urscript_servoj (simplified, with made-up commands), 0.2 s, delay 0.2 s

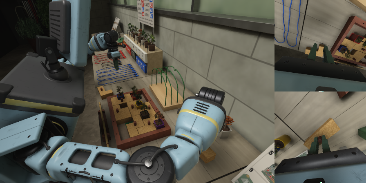R joints 129 40 -94 75 -85 94 -121, 610 -297 94, -1 -1 -100, 41 91 -2, 13. L joints 129 72 -71 118 106 -111 -123, 407 360 190, 0 -2 -100, 13 -99 2, 23. Torso joints 356. Base. Camera 293 -581 601, 21 80 -56, 95 -31 -8
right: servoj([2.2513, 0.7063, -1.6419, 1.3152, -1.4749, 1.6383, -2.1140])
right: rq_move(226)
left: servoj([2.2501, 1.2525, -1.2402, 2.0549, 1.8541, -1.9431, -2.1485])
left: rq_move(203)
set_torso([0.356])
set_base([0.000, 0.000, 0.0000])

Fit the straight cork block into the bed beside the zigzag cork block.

right: servoj([2.3723, 0.7229, -1.5701, 1.4798, -1.3834, 1.7823, -1.9233])
right: rq_move(255)
set_base([0.000, 0.000, -0.0001])
